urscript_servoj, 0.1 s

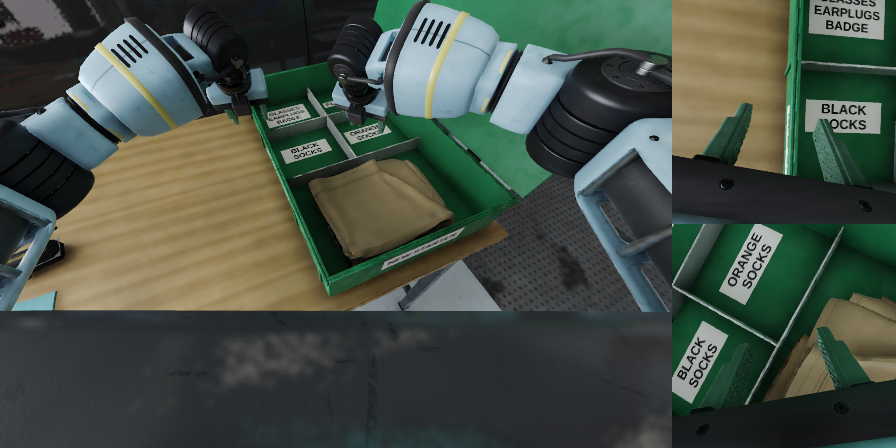R joints 115 8 -96 66 -114 83 85, 669 -74 163, 43 -21 -88, -43 -90 0, 61. L joints 102 26 -73 72 -126 84 57, 694 210 165, 44 11 -89, 25 -97 0, 59. Torso joints 441. Base. Head 0 58. Camera 163 0 519, 53 0 -85, 0 -100 0
servoj([2.0078, 0.1450, -1.6807, 1.1455, -1.9941, 1.4420, 1.4895]) # right
rq_move(113) # right
servoj([1.7843, 0.4552, -1.2667, 1.2502, -2.1918, 1.4727, 0.9947]) # left
rq_move(117) # left
set_torso([0.441])
set_base([0.000, 0.000, 0.0000])
set_head([0.0019, 1.0100])

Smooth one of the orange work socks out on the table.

servoj([2.0076, 0.1419, -1.6810, 1.1416, -1.9940, 1.4424, 1.4887]) # right
servoj([1.7837, 0.4563, -1.2662, 1.2492, -2.1909, 1.4713, 0.9929]) # left
set_base([-0.001, 0.010, 0.0053])
